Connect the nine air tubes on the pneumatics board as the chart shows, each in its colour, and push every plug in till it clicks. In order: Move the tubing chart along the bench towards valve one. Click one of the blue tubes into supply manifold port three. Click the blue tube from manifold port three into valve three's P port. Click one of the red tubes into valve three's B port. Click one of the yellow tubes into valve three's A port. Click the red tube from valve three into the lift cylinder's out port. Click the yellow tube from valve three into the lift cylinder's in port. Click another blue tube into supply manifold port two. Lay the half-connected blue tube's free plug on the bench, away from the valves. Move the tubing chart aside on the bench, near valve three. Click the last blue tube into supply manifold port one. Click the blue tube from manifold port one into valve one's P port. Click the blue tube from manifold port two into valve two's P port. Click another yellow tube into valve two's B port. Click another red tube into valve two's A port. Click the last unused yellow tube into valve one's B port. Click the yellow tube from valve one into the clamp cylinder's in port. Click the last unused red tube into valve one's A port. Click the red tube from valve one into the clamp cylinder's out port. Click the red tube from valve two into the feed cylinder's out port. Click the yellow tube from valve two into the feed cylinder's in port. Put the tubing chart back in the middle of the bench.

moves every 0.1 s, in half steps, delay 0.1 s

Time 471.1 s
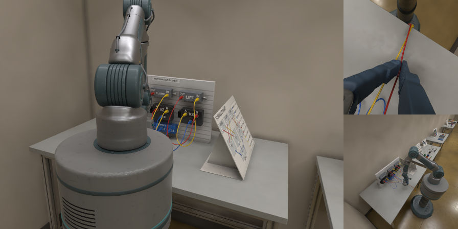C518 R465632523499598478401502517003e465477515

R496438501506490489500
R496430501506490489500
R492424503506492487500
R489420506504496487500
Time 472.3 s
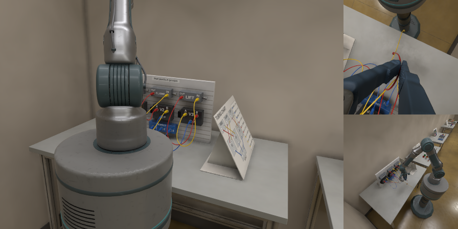C518 R453587534505597478406512532003e456452488

R470460528495528508500
R471468528498524505500
R475476526501518502500
R478482523504512498500
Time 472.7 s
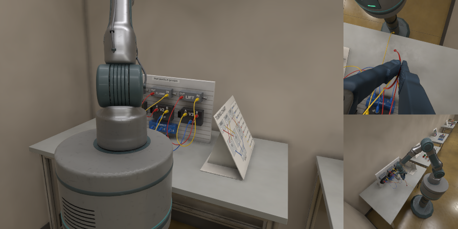C518 R447580540498597475413510548003e456452488

R481488518506506494500
R483494515508502490500
R486502511509500488500
R488506510509498485500
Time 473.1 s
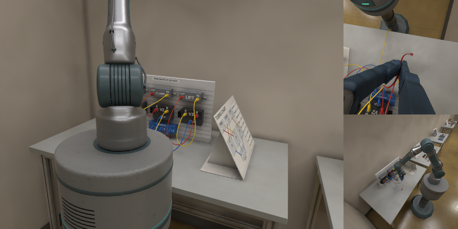C518 R443580544503598480415513551003e452453488

R488510510509496485500
R489514509509496485500
R490520506508498483500
R487524506508500483500
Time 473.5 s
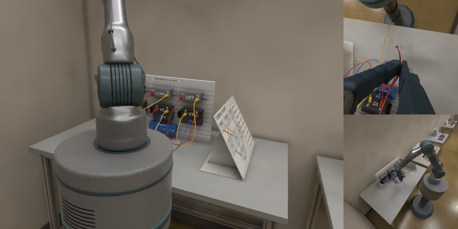C518 R440583547516598486416521550003e447454490

R485526507508504486500
R485528507505508490500
R485528507503512493500
R483530507502516496500
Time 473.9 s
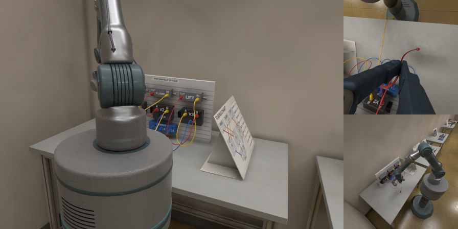C518 R437589549524597489420526554003e443458493

R480532506503518498500
R479532506503522498500
R478532505501524502500
R477530507503524503500
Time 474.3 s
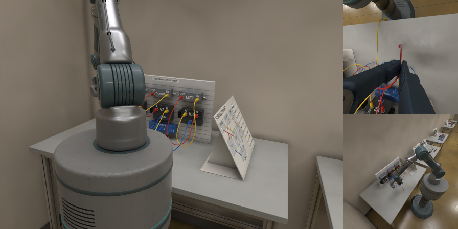C518 R432598551523596486432527568003e438465500

R479530507503524506500
R476528505504524507500
R476524506506524508500
R475522506508522509500
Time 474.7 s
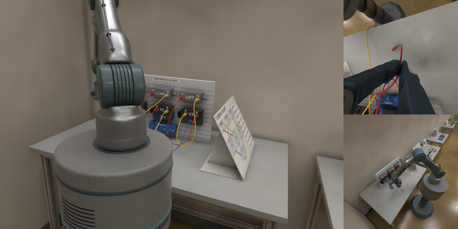C518 R427604553516597485444522580003e437470504

R478518507507518507500
R481514504507516507500
R486510503506512506500
R491506500504506505500
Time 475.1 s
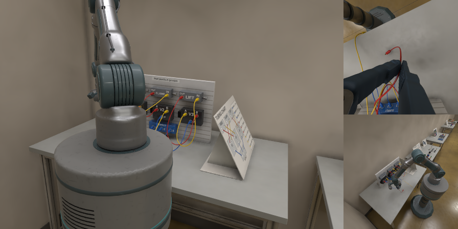C518 R422608555510599488454515587003e436471505

hold
R499496497502502501500
hold
R502498496500500500500
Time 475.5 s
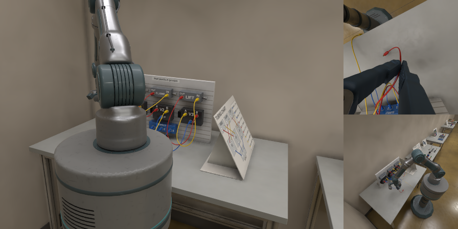C518 R422609555509599489455514588003e436471505

R502498496
hold
hold
R501498498500500500520
hold
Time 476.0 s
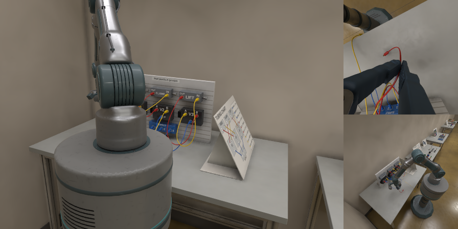C518 R422609555509599489455514588003e436471505

hold
hold
R498482499
R495460504
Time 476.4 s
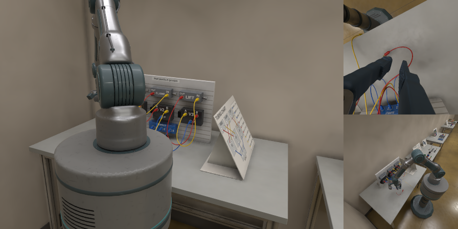C518 R422609555509599489455514588023e436472506

R496448507502490501500
R502454505505474503500
R511466501508458507500
R520476498509448508500
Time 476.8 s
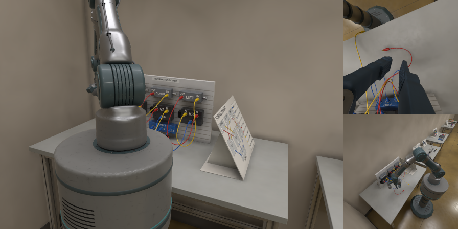C518 R422599557508599493443511582023e438465500

R524484496508444509500
R525488494507444510500
R525492492506444510500
R527496489505444511500
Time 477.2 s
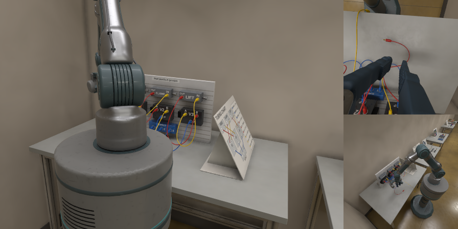C518 R427596556502600501414502551023e443460496

R526498489504444512500
R523500489502444510500
R521504488501444510500
R522506486498444512500
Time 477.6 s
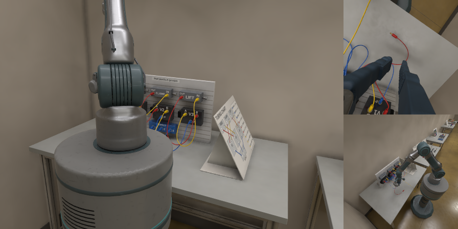C518 R431597555494600503401494516023e448458495

R523508485497444512500
R521510485497444512500
R519514485496444512500
R519518482495444509500
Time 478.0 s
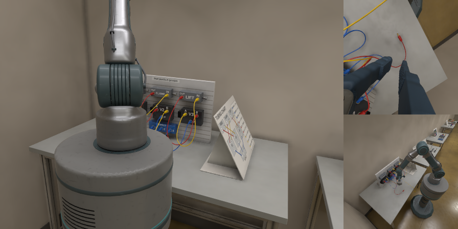C518 R436599552484599496406484469023e454460499

R517520483495442509497
R516522481493442510497
R515526481492444509500
R513532482492446506500
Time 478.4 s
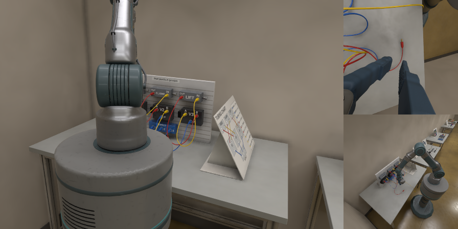C518 R440605548482597483430475433020e456466505

R507534482491448505500
R504536482494454505500
R501536483495466503500
R499536485496482502500
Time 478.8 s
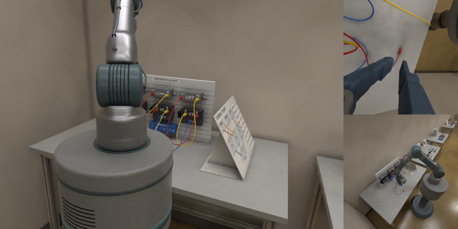C518 R441613545486595472459468414020e455474512

R499528487
R500512494502498499500
hold
hold
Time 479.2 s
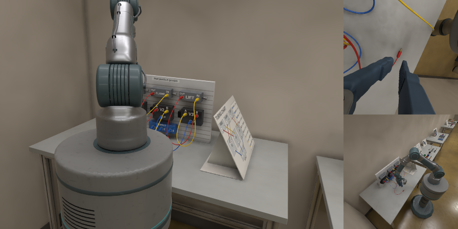C518 R441618544487595470465467412020e454476513

hold
hold
R500488496498490501500
R500478494498478501500
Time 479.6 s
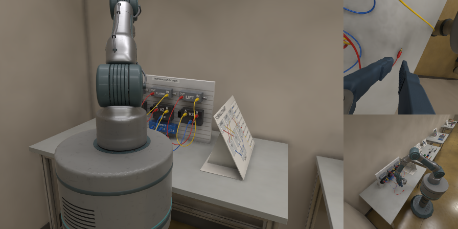C518 R441617543488594469467467412020e454476513

R498470494500466500500
R500468494500458500500
R501466494498452500500
R499466492496448501500
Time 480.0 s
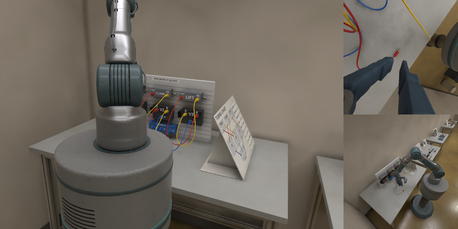C518 R441611543497594466495466406020e450473510

R500468492498446500500
R500470492498446500500
R501472492498446498500
R500476494499446498500
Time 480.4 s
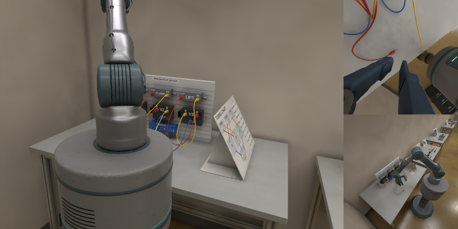C518 R440605542512594467533465413020e445469506

R498476493498444499500
R499476493498444499500
R500478493497446498500
R499478494497446497500
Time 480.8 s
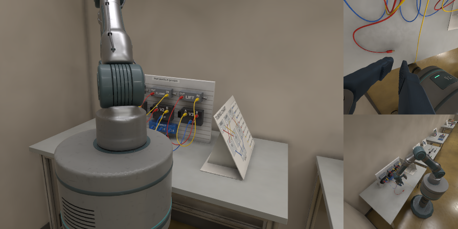C518 R440600541525593473566463435020e441466502

R497480494499446499500
R497480493500446497500
R497480492501446497500
R498482492499446498500
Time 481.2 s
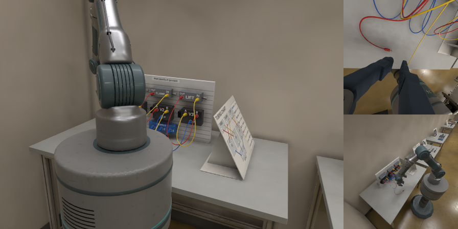C518 R439596540536592485586461468020e437462496

R498484494499444498500
R497484495501444498500
R495484493502446498500
R494486490502446498500
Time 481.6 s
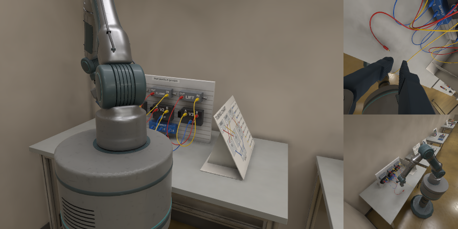C518 R438593539540591501591460506020e435457489

R494490492502446498500
R493490493502446498500
R492492492501444498500
R491494490501444498500
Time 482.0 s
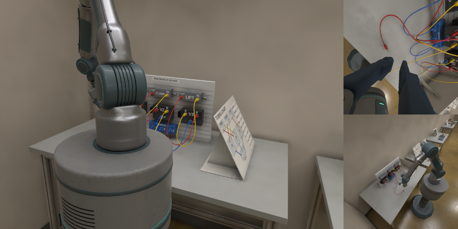C518 R437592538538591519580458543020e435452482

R492498489503446499500
R492500490503448499500
R492502491502454501500
R493504493501460501500
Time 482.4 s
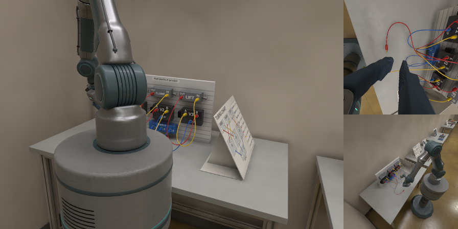C518 R435592536528590533557457570020e437449478

R496508495503470500500
R499512496502482499500
R500508496500492500500
hold
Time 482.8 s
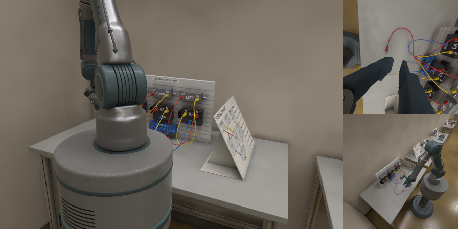C518 R434595536523590538545456577020e437450478

hold
hold
R501504497e499508503
R501516497e499520503
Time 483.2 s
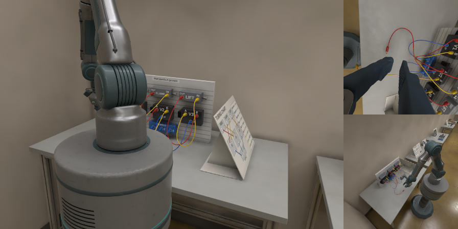C518 R434595536522590538546456577020e437450478

R501528497e500532500
R501538497e499542503
R501548497e496548509
R501548497e496548509
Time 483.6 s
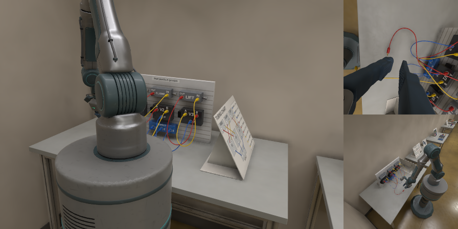C518 R434602536522590538546456577020e437456479

R502544499e499546505
R501538497e501542502
R501538497e500542500
R501538497e500542500
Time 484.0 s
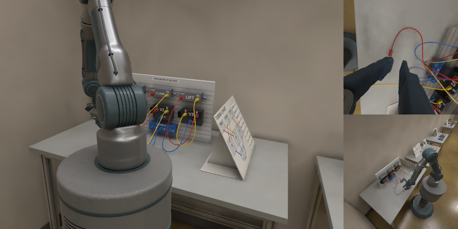C518 R434614536522590538546456577020e436468480

R501540497e500542500
R501540497e499544503
R501540497e499542503
R501536497e502540499
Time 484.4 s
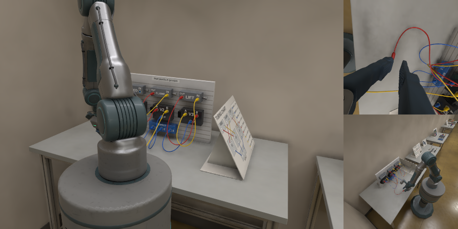C518 R434622536522590538546456577020e436475480

R501536497e502540499
R501538497e501542502
R501538497e500542500
R501530497e503538493
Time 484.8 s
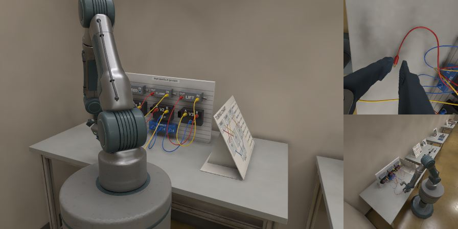C518 R434632536522590538546456577020e436487480

R501518497e507526491
hold
hold
hold
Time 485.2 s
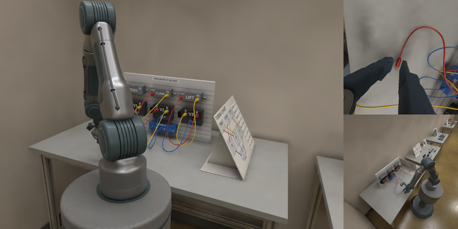C518 R434634536522590538546456577020e437490478

hold
hold
R504508502
R509518507
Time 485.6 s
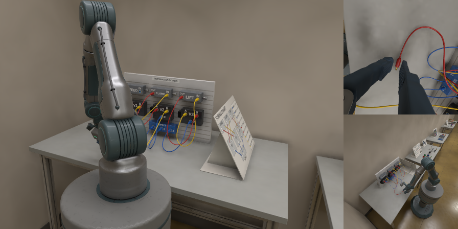C518 R434635536522590538546456577020e437490479

R512526512
R511530514
R510528513500498500500
R508520509
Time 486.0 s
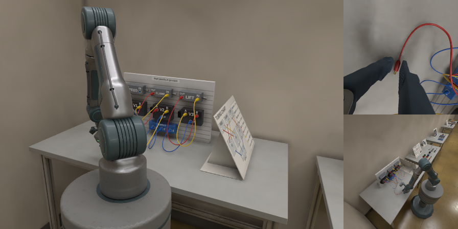C518 R436642539522590537545456578020e436495486

R507512508
R505508504
R503506501
R502504499
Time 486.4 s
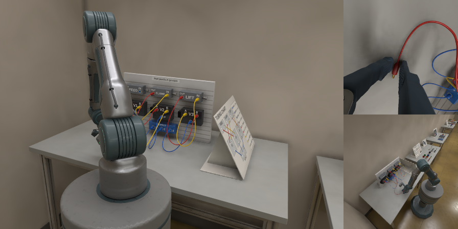C518 R437644541522590538545456578019e435497489

R501506497
hold
R502508499502500499503
R502508499502500499490
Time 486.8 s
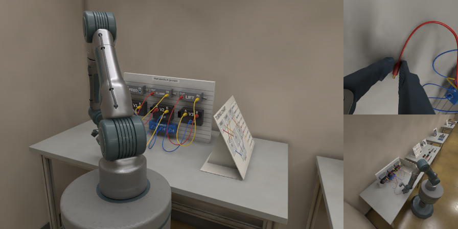C518 R437645541522590537545457578018e435497489

hold
hold
hold
hold
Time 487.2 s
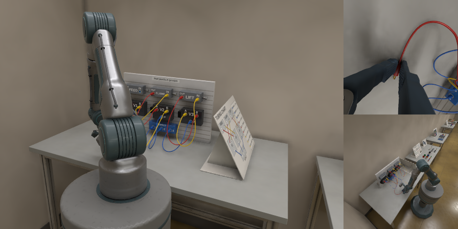C518 R437645541522590538545456578010e435497490

R500502500500500500497
hold
hold
R500494500
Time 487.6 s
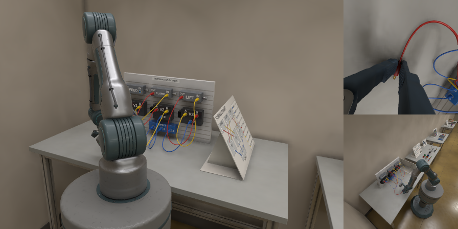C518 R437645541522590537545457578009e435497490

R500486500503500501515
R502484499
R500480496
R493466483
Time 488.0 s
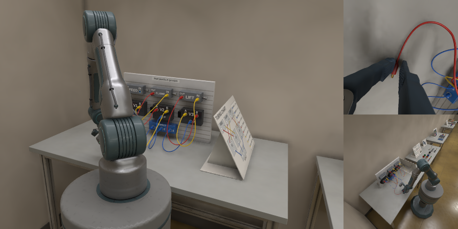C518 R437643541522590538545456577024e436495487

R487452473
R485448470
R487456473
R493474483
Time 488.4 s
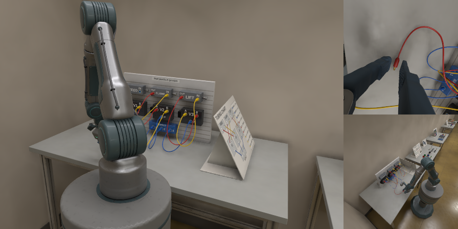C518 R434633535522590539545456577024e438488476

hold
hold
hold
hold
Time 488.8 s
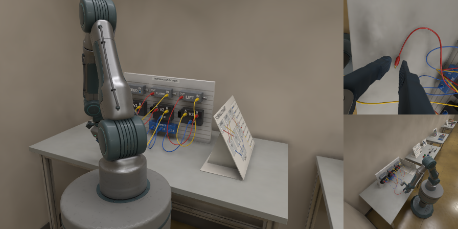C518 R434632535522590538545456578024e438488475

R504510502497500502500
R508526509493502504497
R511538515490504506500
R512540516488504507500
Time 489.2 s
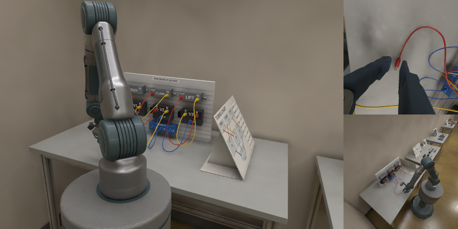C518 R435637537520592533547461579024e438491481

R511536514490504506497
R509528511494502506500
R506518506498502504500
R504510502
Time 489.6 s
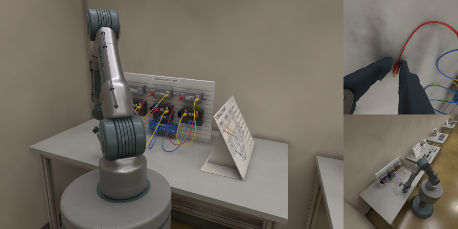C518 R437644540517595527551468580020e439496489

R502506499500500500500
R501504497
R501502497
R501504497
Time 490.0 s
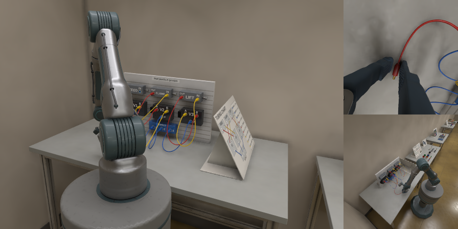C518 R437645540517595527551468580020e439496490

R501506497
R502506499500500500489
hold
hold
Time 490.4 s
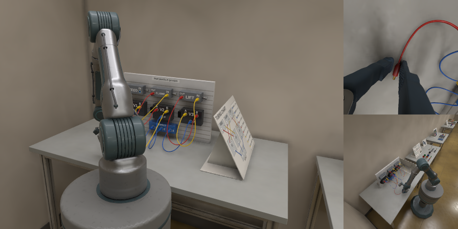C518 R437646540517595527551469580012e439497490

hold
hold
R500502500502500499497
R500502500502500499497
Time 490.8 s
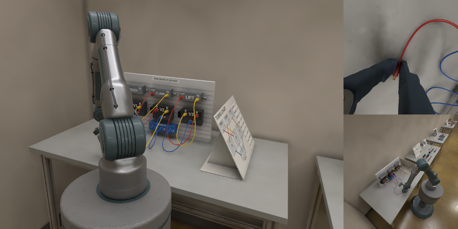C518 R437646540517595527551468580011e438497490

R502502499500500500497
R502502499500500500497
R502500499500500500497
R502492499500500500497e499496506
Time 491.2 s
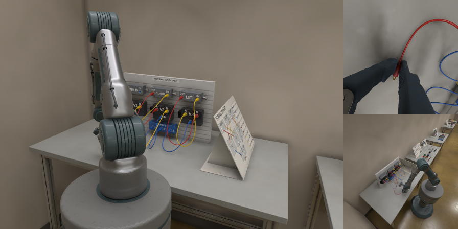C518 R437646540517595527551468580011e438497490

R502478499e499480506
R500460500e499464503
R501448497e501454497
R501444497e503450493
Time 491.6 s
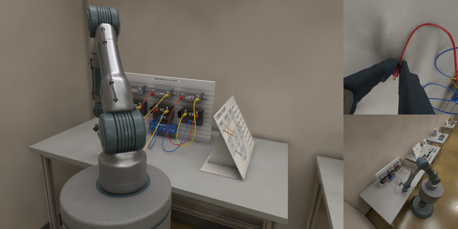C518 R437639540517595527551468580011e439489490

R501448497e501454494
R501456497e500460500
R501460497e499462503
R501460497e498464504
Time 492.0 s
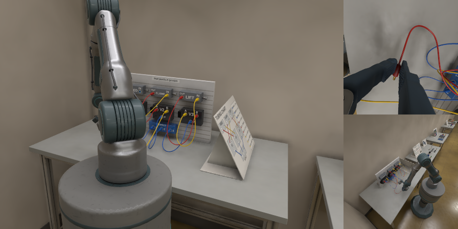C518 R437629540517595527551468580011e439480489

R501458497e499462503
R501462497e497464507
R501474497e496474512
hold
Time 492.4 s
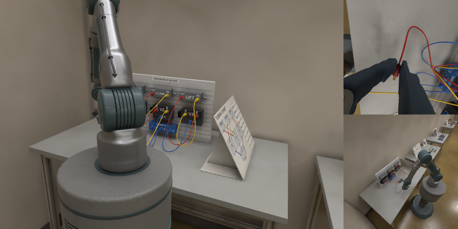C518 R437621540517595527551468580011e438472490

hold
hold
hold
hold
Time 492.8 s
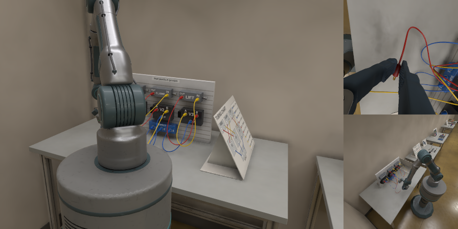C518 R437621540517595527551468580011e438472491

R501482497500508500500
R500466496500518500500
R497460492498530501500
R493460490498540501500
